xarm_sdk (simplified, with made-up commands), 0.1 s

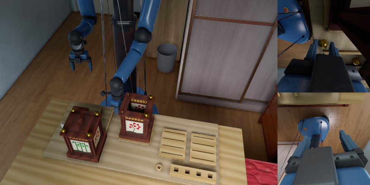R 310 -225 984, 1 0 -100, 0 -100 0, 94. L 467 -3 795, -1 0 -100, 94 -34 -1, 38. Base. Camera 1407 152 1940, -69 -2 -72, -3 100 0
right.set_servo_cartesian([310.4, -225.3, 984.0, 179.9, -0.3, 0.1])
right.set_gripper_position(850)
left.set_servo_cartesian([467.5, -2.5, 795.1, -179.7, 0.3, 70.3])
left.set_gripper_position(343)
base.move(0.0, 0.0, 0.0)

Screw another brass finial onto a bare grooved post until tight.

right.set_servo_cartesian([310.2, -225.3, 983.7, 179.9, -0.3, 0.1])
left.set_servo_cartesian([467.6, -2.6, 788.8, -179.7, 0.3, 70.3])
left.set_gripper_position(0)
